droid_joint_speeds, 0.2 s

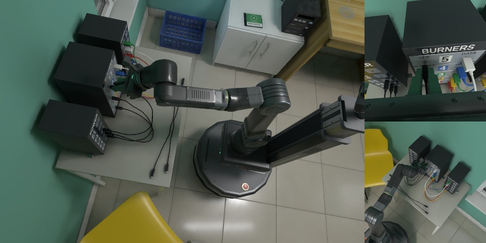R joints -14 22 55 -12 53 16, 711 56 1022, 77 1 -64, 1 -100 0, 11. Torso joints 127. Base. Camera 486 435 1754, -4 -37 -93, -98 -17 11

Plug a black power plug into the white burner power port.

[0.01, 0.08, -0.05, -0.03, -0.09, 0.00, 1.00, 0.000, 0.000, 0.000, 0.00]
